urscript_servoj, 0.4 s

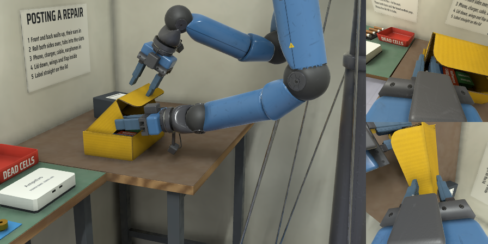R joints -47 12 101 -19 -89 -54, 481 102 183, 51 6 -86, 85 11 51, 48. L joints -12 -21 91 -117 -24 124, 480 213 103, 98 17 -14, 17 -98 3, 17. Torso joints 745. Base. Camera -241 1262 492, 43 -85 -29, -89 -45 0
servoj([-0.8122, 0.2134, 1.7654, -0.3317, -1.5528, -0.9496]) # right
rq_move(124) # right
servoj([-0.2130, -0.3749, 1.5932, -2.0415, -0.4261, 2.1677]) # left
rq_move(209) # left
set_torso([0.745])
set_base([0.000, 0.000, 0.0000])

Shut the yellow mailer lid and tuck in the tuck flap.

servoj([-0.8115, 0.2129, 1.7610, -0.3353, -1.5435, -0.9439]) # right
servoj([-0.3060, -0.4811, 1.6965, -1.8898, -0.5032, 2.0002]) # left
set_base([0.000, 0.000, 0.0003])
